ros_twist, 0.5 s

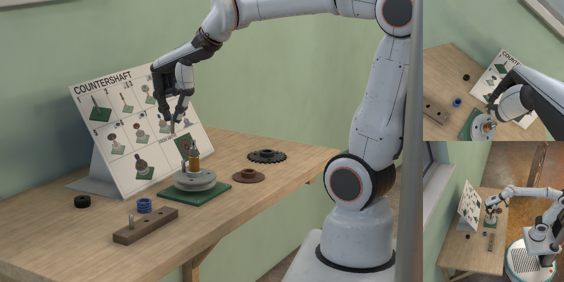R 523 -106 227, 6 0 -100, 98 -17 6, 0, tips 21 53 176, 23 78 178, 9 64 89, -15 61 79, -31 59 72. Base. Camera -124 1343 652, 34 -89 -30, -94 -35 -2

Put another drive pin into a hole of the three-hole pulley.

twist: {linear: {x: -0.082, y: -0.157, z: -0.028}, angular: {x: 0.01, y: -0.01, z: -0.34}}
gripper: {position: 0.000}
thumb: {thumb_x: 0.000, thumb_y: 0.000, thumb_z: 0.000}
index: {index_x: 0.000, index_y: 0.000, index_z: 0.000}
middle: {middle_x: 0.000, middle_y: 0.000, middle_z: 0.000}
ring: {ring_x: 0.000, ring_y: 0.000, ring_z: 0.000}
little: {little_x: 0.000, little_y: 0.000, little_z: 0.000}
cmd_vel: {linear: {x: 0.000, y: 0.000}, angular: {z: 0.000}}
